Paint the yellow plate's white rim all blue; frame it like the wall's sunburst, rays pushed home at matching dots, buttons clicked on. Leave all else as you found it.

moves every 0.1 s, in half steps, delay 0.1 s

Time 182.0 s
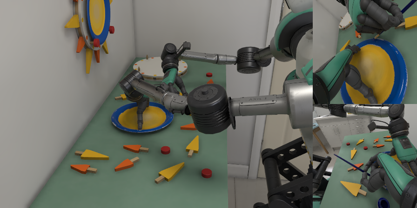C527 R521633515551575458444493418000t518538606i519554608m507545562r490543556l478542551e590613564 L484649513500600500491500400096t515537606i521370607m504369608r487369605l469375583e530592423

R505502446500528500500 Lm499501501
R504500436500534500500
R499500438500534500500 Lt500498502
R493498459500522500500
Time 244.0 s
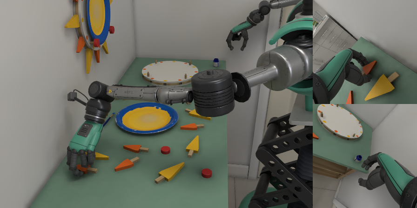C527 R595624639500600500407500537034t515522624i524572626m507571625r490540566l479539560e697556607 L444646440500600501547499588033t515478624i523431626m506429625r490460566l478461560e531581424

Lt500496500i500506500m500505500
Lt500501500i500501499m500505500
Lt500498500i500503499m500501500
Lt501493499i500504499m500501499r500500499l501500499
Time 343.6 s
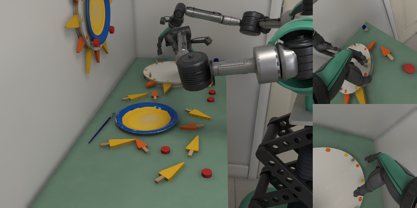C527 R510629642514598486430520568096t516488623i524605624m507606625r490540566l479539560e604589614 L534632583498600500464499407042t515482625i524424625m506425625r490460566l478461560e526589478

L527502505500542500500
L527502505500542500500
L525500506500542500500
L525500506498542501500
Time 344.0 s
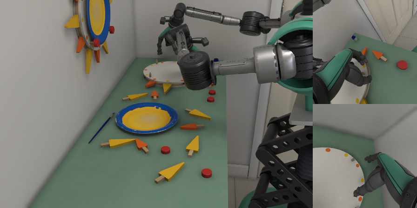C527 R510629642514598486430520568096t516488623i524605624m507606625r490540566l479539560e604589614 L539632584498600500439499421042t515482625i524424625m506425625r490460566l478461560e529591483

L527500505497542499500
L527498505500542500500
L525498506500542500500
L524500504500542500500
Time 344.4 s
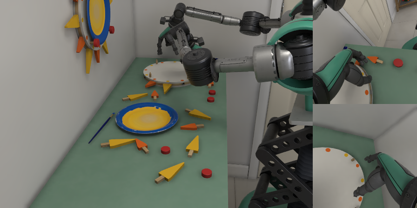C527 R510629642514598486430520568096t516488623i524605624m507606625r490540566l479539560e604589614 L545632585499600500418499442042t515482625i524424625m506425625r490460566l478461560e532591491

L527500505498542501500e523486542
L527500505500540500500e520476541
L527500505500540500500e520466541
L526500503500542500500e523464542
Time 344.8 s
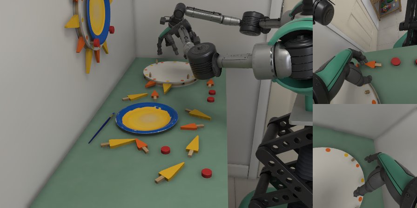C527 R510629642514598486430520568096t516488623i524605624m507606625r490540566l479539560e604589614 L550632586499600500405499468042t515482625i524424625m506425625r490460566l478461560e536588499

L521500503498536501500e523470538
Re502494504 L512500503e515484522
L503500501
L499498498500500500500
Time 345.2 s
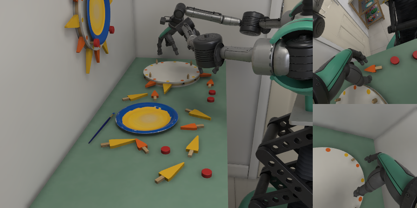C527 R511629642514598486430520568096t516488623i524605624m507606625r490540566l479539560e604589614 L554632587499600500400499491042t515482625i524424625m506425625r490460566l478461560e540583506

hold
hold
hold
hold
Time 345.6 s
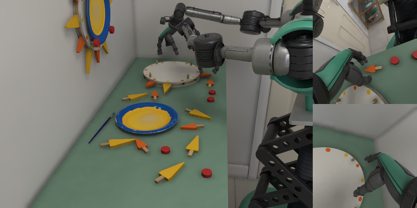C527 R510629642514598486430520568096t516488623i524605624m507606625r490540566l479539560e604588614 L554632587499600500400499491042t515482625i524424625m506425625r490460566l478461560e541583506

L507500501500508500500
L512500503500518500500
L512500503500518500500
L508500503500514500500
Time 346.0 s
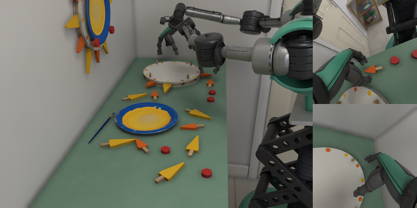C527 R510629642514598486430520568096t516488623i524605624m507606625r490540566l479539560e604588614 L555632587499600500400499496042t515482625i524424625m506425625r490460566l478461560e542583508

L505500502500510500500
L506498499500508500500
L504498500
hold
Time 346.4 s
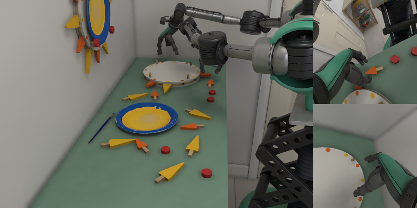C527 R510629642514598486430520568096t516488623i524605624m507606625r490540566l479539560e604588614 L556632587499600500400499504042t515482625i524424625m506425625r490460566l478461560e545582511

hold
hold
hold
hold
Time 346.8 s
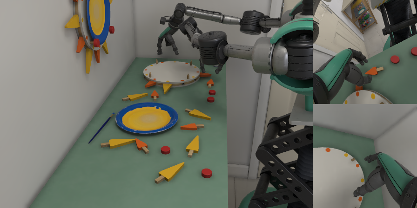C527 R510629642514598486430520568096t516488623i524605624m507606625r490540566l479539560e604588614 L556632587499600500400499505042t515482625i524424625m506425625r490460566l478461560e545582511

hold
hold
hold
L501526497500502500500
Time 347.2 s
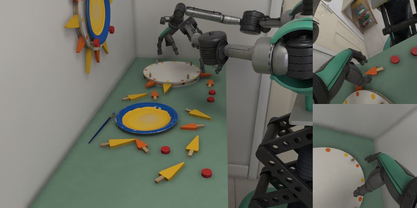C527 R510629642514598486430520568096t516488623i524605624m507606625r490540566l479539560e604588614 L556632587499600500400499505042t515482625i524424625m506425625r490460566l478461560e545582511

L504552498
L504560498500502500500
L502548499
L502538499
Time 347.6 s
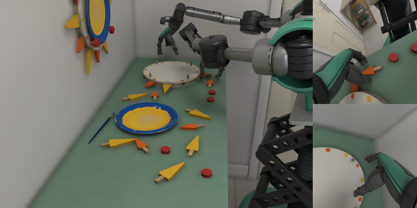C527 R510629642514598486430520568096t516488623i524605624m507606625r490540566l479539560e604588614 L557640587499600500400499506042t515482625i524424625m506425625r490460566l478461560e546586511

L502530499
hold
L500506500
Lm500499500
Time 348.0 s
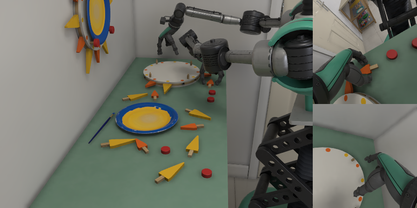C527 R510629642514598486430520568096t516488623i524605624m507606625r490540566l479539560e604588614 L557646587499600500400499506042t515482625i524425625m506425625r490460566l478461560e547589512

hold
hold
hold
hold
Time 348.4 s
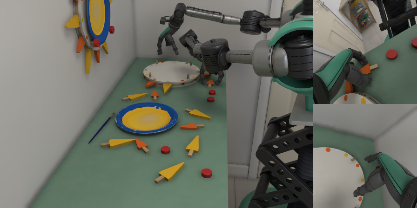C527 R511629642514598486430520568096t516488623i524605624m507606625r490540566l479539560e604588614 L557646587499600500400499506042t515482625i524424625m506425625r490460566l478461560e547589512

hold
hold
Lm501499501
Li500499501
